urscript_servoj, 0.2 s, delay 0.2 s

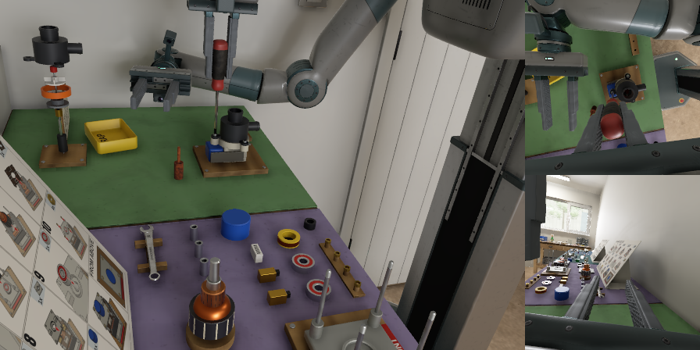R joints 23 8 15 74 92 -92 98, 655 -155 154, 26 97 0, 97 -26 0, 50. L joints 93 -8 -101 85 93 -79 -3, 518 -181 210, 0 0 -100, -100 8 0, 29. Torso joints 869. Base. Camera 734 712 484, -31 -82 -48, -95 30 10
servoj([0.3937, 0.1402, 0.2555, 1.2965, 1.6025, -1.5970, 1.7125]) # right
rq_move(155) # right
servoj([1.6166, -0.1327, -1.7658, 1.4795, 1.6292, -1.3771, -0.0515]) # left
rq_move(198) # left
set_torso([0.869])
set_base([0.000, 0.000, 0.0000])

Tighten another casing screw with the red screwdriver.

servoj([0.3951, 0.1411, 0.2546, 1.2887, 1.6032, -1.5973, 1.7070]) # right
servoj([1.5913, -0.1335, -1.7555, 1.4744, 1.6031, -1.3882, -1.1747]) # left
rq_move(255) # left
set_torso([0.870])
set_base([0.000, 0.000, -0.0002])
